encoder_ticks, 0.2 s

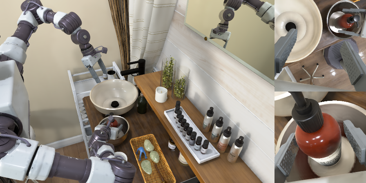R joints 63 19 -118 105 16 -37 -111, 473 133 88, 49 71 -50, 82 -57 0, 80. L joints 134 62 -124 127 -62 9 -62, 467 272 324, 30 -24 -92, -61 -79 1, 80. Torso joints 874. Camera 294 -659 972, 29 72 -63, 93 -37 1
2768,2266,707,3240,2234,1623,782,80,3575,2755,638,3493,1344,2155,1339,80,874

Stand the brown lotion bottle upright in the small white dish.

2769,2267,708,3240,2231,1624,784,51,3574,2755,638,3493,1344,2155,1339,80,874
